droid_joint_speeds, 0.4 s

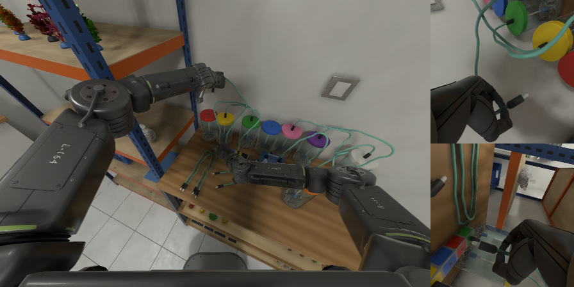R joints 56 33 -94 101 -21 -50 27, 576 -53 126, 83 -28 -48, 36 93 8, 0, tips 15 31 90, 16 44 91, 6 38 53, -8 36 47, -18 35 42. L joints 97 8 -108 53 62 -26 -33, 779 6 353, 86 29 -42, -23 95 19, 0, tips 16 -31 90, 16 -44 92, 5 -38 52, -9 -36 47, -19 -35 43. Torso joints 854. Base. Head 0 49. Camera 134 -1 672, 66 0 -75, 0 -100 0

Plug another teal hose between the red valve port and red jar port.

[-0.04, -0.20, 0.19, -0.63, -0.40, 0.39, 0.45, 1.00, 0.000, 0.000, 0.000, 0.000, 0.000, 0.000, 0.000, 0.000, 0.000, 0.000, 0.000, 0.000, 0.000, 0.000, 0.000, -0.31, 0.02, -0.02, -0.12, -0.42, 0.24, 0.26, 1.00, -0.003, 0.009, 0.014, -0.003, -0.005, 0.015, 0.000, 0.000, 0.000, 0.000, 0.000, 0.000, 0.000, 0.000, 0.000, 0.002, 0.000, 0.000, 0.000, 0.00, 0.00]
